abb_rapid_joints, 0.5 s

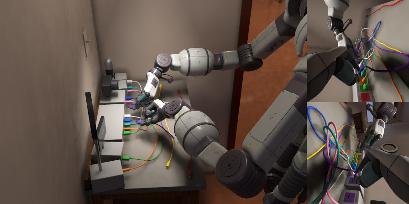R joints 33 27 -27 83 85 -53 -116, 745 -102 75, 69 30 -66, -29 95 14, 4, tips 19 39 154, 24 72 156, 9 56 78. L joints 47 40 -71 106 1 -33 0, 671 26 87, 74 9 -66, -24 96 -14, 3, tips 18 -42 153, 24 -74 155, 9 -56 78. Torso joints 563. Base. Camera 327 1274 1084, 19 -80 -57, -98 -21 -4
T_ROB_R: MoveAbsJ [32.6,26.7,-26.9,83.1,85.2,-53.4,-116.2], vmax, fine, tool0;
T_ROB_R: g_MoveTo 4.5;
T_ROB_R: Set_thumb [18.6,39.2,153.6];
T_ROB_R: Set_index [24.2,72.1,155.6];
T_ROB_R: Set_middle [8.7,56.0,78.2];
T_ROB_L: MoveAbsJ [46.7,40.2,-71.1,106.3,1.4,-33.0,0.2], vmax, fine, tool0;
T_ROB_L: g_MoveTo 2.8;
T_ROB_L: Set_thumb [17.9,-41.7,152.6];
T_ROB_L: Set_index [23.9,-74.0,154.8];
T_ROB_L: Set_middle [9.0,-55.7,78.4];
Set_torso [563.3];
Set_base [0.0,0.0,0.0];

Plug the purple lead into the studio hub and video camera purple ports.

T_ROB_R: MoveAbsJ [32.6,26.5,-26.8,82.9,85.6,-53.6,-116.7], vmax, fine, tool0;
T_ROB_R: g_MoveTo 0.0;
T_ROB_R: Set_thumb [22.2,49.4,151.6];
T_ROB_R: Set_index [25.4,63.4,153.4];
T_ROB_R: Set_middle [8.7,56.0,79.2];
T_ROB_L: MoveAbsJ [46.4,40.2,-71.0,106.1,1.0,-32.3,0.3], vmax, fine, tool0;
T_ROB_L: g_MoveTo 0.0;
T_ROB_L: Set_thumb [18.7,-47.7,150.6];
T_ROB_L: Set_index [25.0,-68.1,152.9];
T_ROB_L: Set_middle [9.0,-55.7,79.4];
Set_base [0.1,0.0,0.0];
